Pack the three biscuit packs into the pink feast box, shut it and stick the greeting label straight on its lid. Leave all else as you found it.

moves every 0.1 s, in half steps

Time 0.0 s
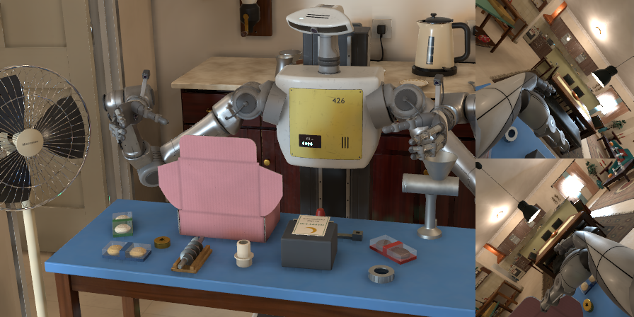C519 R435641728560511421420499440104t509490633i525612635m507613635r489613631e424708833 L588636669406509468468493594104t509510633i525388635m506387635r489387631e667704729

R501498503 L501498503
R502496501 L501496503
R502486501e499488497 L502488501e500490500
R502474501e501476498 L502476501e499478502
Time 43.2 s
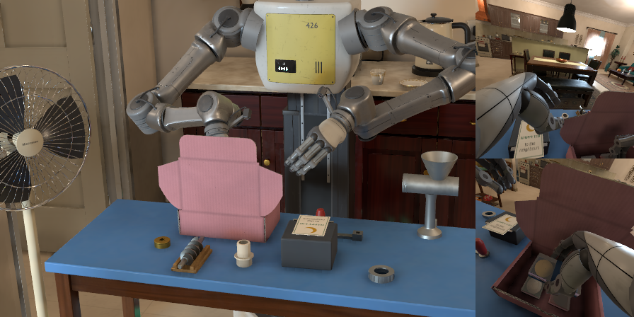C519 R492686723533594490472500404048t513518634i525582635m507582635r489582631e426659819 L528658692427568495510518598028t515471634i525428636m507427636r489427631e651614744

R499510502t499510499e500498500
R498532499t499510498e504508506
R498548499t499510498e511520510
R500554500t499510498e515524511
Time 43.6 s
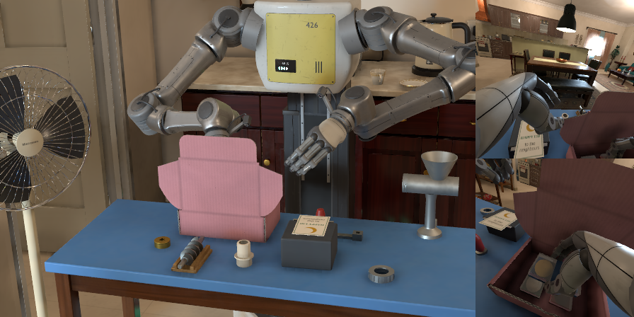C519 R492692723533594491472500404048t513518634i525582635m507582635r489582631e426661821 L528658692427568495510518598028t515471634i525428636m507427636r489427631e651614744

R500546500t499510499e513520510
R499536502t499510499e509516509
R499522502t499505500i500498500m500498500r500499500
Rt500500499i500501500m500500501r500500501
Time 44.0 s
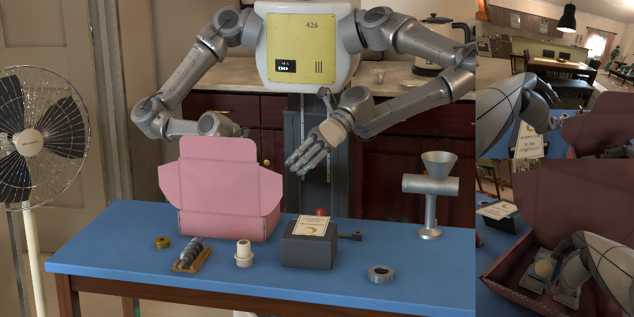C519 R492701723533594490472500404048t513517634i525582635m507582635r489582631e428665823 L528658692427568495510518598028t515471634i525428636m507427636r489427631e651614744

Rt500499500m500501500r500501500
Ri500501500
Ri500501500m500501499r500502499
Rt500499500i500502500m500502500r500502500
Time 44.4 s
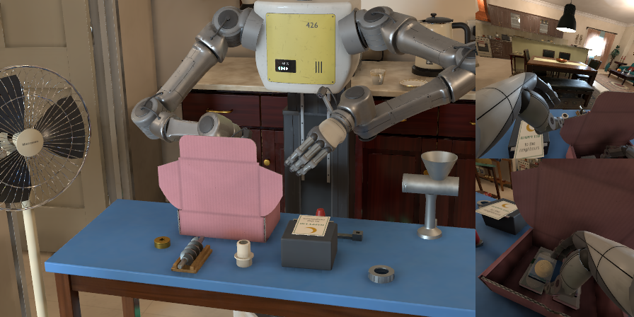C519 R492701723533594490472500404051t513516634i525584635m507584635r489584631e428665823 L528658692427568495510518598028t515471634i525428636m507427636r489427631e651614744

Rt499497500i500504500m500504500r500504500
hold
Rm500503500r500504500
Ri500501500
hold
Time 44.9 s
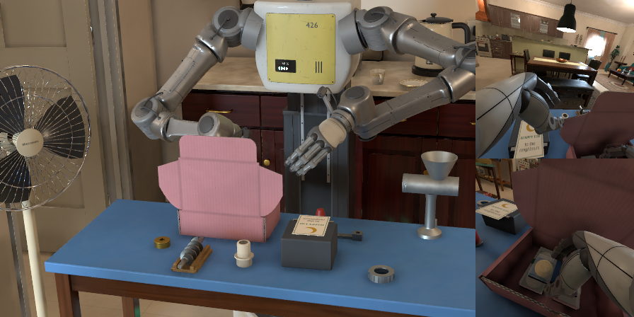C519 R492701723533594490472500404058t512513634i525587635m507588635r488589631e428665823 L528658692427568495510518598028t515471634i525428636m507427636r489427631e651614744

Rt500501500
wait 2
R499472506
R499442511498500499500t500502500i500498500m500499500r500498500
R490418515495500497500t501505500i500495500m500495500r500495500
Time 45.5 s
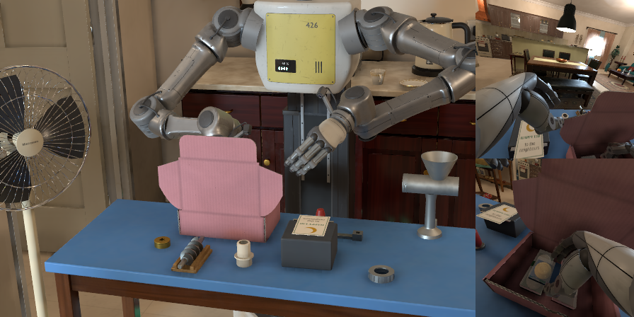C519 R492695723533594490471500404057t513514634i525587635m507588635r488589631e427663822 L528658692427568495510518598028t515471634i525428636m507427636r489427631e651614744

R477408520488502497500t501508500i500491500m500492500r500491500e466468511
R454408527481506493500t502510500i500490500m500489500r500490500
R432414532473508487500t502511500i499490500m500489500r500489500
R418422532469506485500t500503500i499499500m500499500r500494500
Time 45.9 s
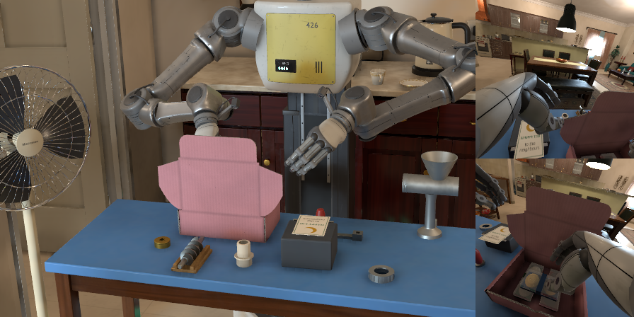C519 R483677728537590476468489406035t514524634i525576635m507576635r488577632e418658831 L528658692427568495510518598028t515471634i525428636m507427636r489427631e651614744

R413428530469506485500t500498500i499500500m499500500r500499500
R407434523472506484500t500499500i500498500m500498500r500499500
R401442513476504484500i501500500m500500501e461470583
R395454501481500484500t500506499i500498500m500499500e461456568
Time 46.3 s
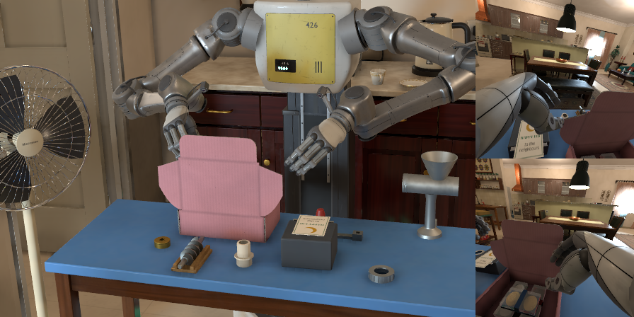C519 R464662731545579458462474411034t514525634i525574635m507575635r489574632e409654850 L528658692427568495510518598028t515471634i525428636m507427636r489427631e651614744

R391466488487500485500t500502500i500499500m500499500e464450547
R396482468495502482500i499500500m500499499e472448513
R406492451503502479500t500504500i500498500m500498500
R430500447507504481500t500501500i500499500
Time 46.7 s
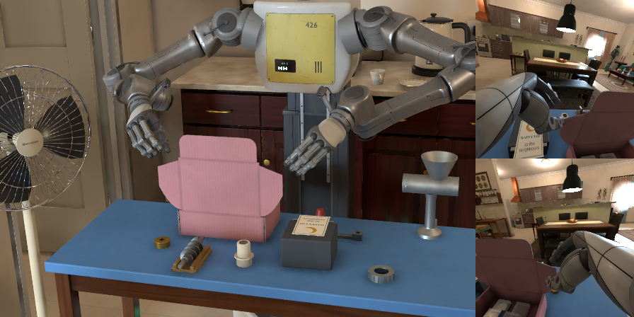C519 R443658725555571455459476412030t515527634i524574635m506574635r489574631e402642855 L528658692427568495510518598028t515471634i525428636m507427636r489427631e651614744

R454504456507504486500t500502500
R480504477506504492500t500499500m500499500
hold
hold
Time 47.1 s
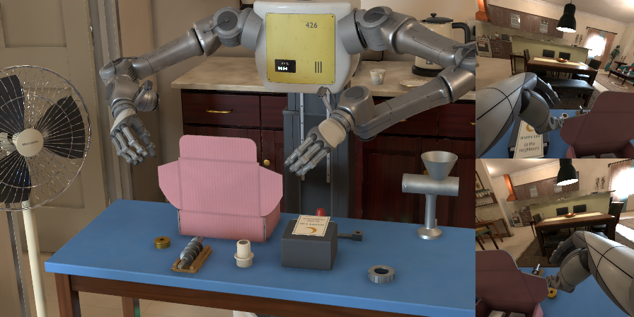C519 R437658719559568457456483412028t515529634i524573635m506573635r489574632e401638850 L528658692427568495510518598028t515471634i525428636m507427636r489427631e651614744

hold
R502500501
hold
R503500499
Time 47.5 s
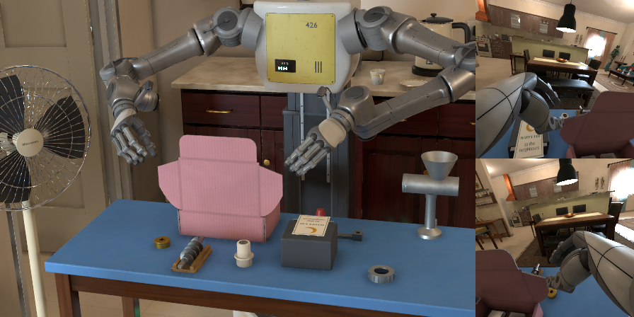C519 R437658719559569457456483412028t515528634i524573635m506573635r489574632e402639850 L528658692427568495510518598028t515471634i525428636m507427636r489427631e651614744

hold
R504498502
hold
hold
hold
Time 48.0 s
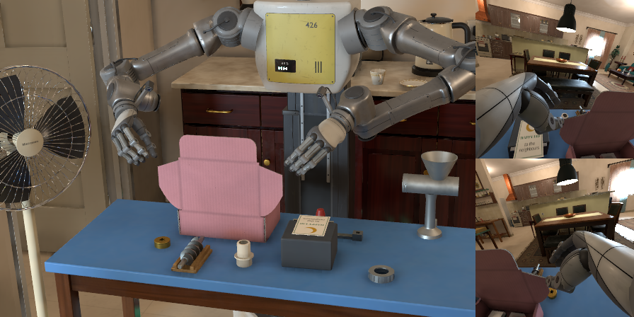C519 R437659718559569457456483412028t515528634i524573635m506573635r489574632e402639850 L528658692427568495510518598028t515471634i525428636m507427636r489427631e651614744

R517510497 L485512504e483502490
R533522491 L468524507501502498500e464518483
R541530488 L459530512e459530483
R541530488 L461532512e462534486
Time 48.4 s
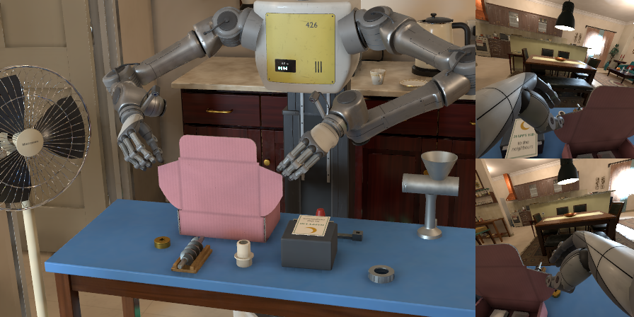C519 R442663717559569457456483412028t515528634i524573635m506573635r489574632e405645847 L522662693427569496511517598028t515471634i525428636m507427636r489427631e646617741

R540526490 L465528514e466530488
R535520492 L470522512
R521512497 L483512508
hold
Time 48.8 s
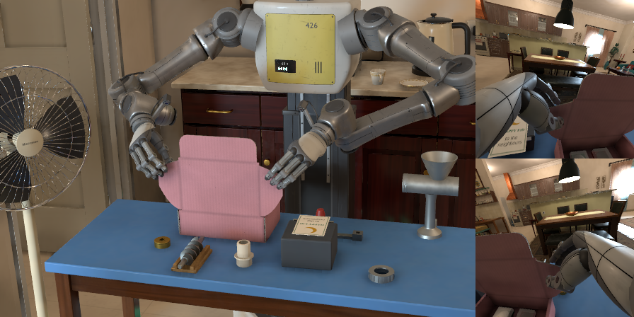C519 R449667715559569457456483412028t515528634i524573635m506573635r489574631e409651845 L516668695428569496511517598028t515471634i525428636m507427636r489427631e640622740

hold
Rt500501500i500499500m500498500r500498500 Lt500499501i500503500m500503500r500502500
Rt501504500i500496500m500495500r500495500 Lt501495501i500506500m500506500r500505500
Rm500495500r500495500 Lt501495500r500505500
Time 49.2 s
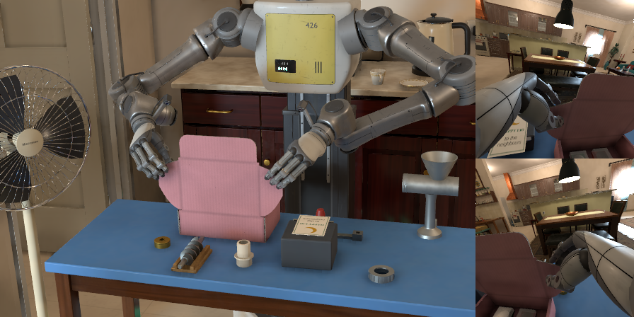C519 R449667715559569457456483412023t515531634i524571635m506570635r489570632e409651845 L516668695428569496511517598021t515469635i525432636m507431636r489430631e640622740

Rt501504500i500496500m500495500r500494500 Lt501493500i500506500m500506500r500505500
Rt501503500i500496500m500495500r500494500 Lt501494500i500506500m500506500r500505500
R501498503t500503500i500496500m500495500r500494500 Lt501495500i500506500m500506500r500505500
Rt500503500i500495500m500495500r500494500 Lt501494500i500506500m500506500r500505500
